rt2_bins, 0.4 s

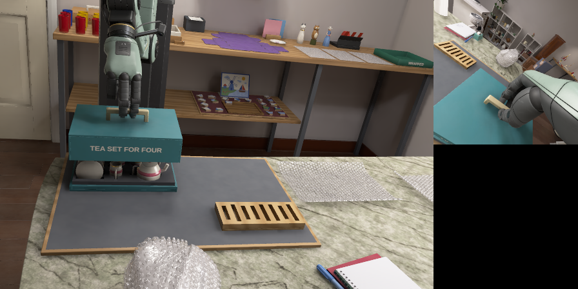R 521 -106 187, 0 0 -100, 99 -11 0, 9, tips 20 41 148, 31 69 149, 7 69 149, -13 52 67. Base. Camera 1435 -238 557, -84 34 -43, 31 94 14

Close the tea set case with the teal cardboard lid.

0 128 128 115 126 128 128 255 128 128 128 128 128 128 128 128 128 128 128 128 128 128 128
